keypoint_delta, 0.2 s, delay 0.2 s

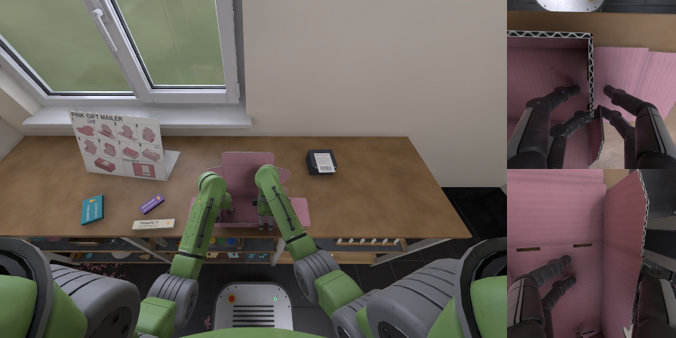R 49 785 301, 0 98 -20, -1 -20 -98, 60, tips 19 -37 145, 18 39 146, -18 39 146, -18 -33 146. L -133 782 351, 0 99 14, -100 0 1, 33, tips 19 25 147, 18 -25 147, -18 4 137, -18 19 146. Base. Head 0 54. Camera 1608, 0 81 58, 100 0 0

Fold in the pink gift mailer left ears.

R502512499498503495498495487t500495502i500500500r500495501 L500500500525501499475501500t500482497i500511498m500499500r500493497 B500500500
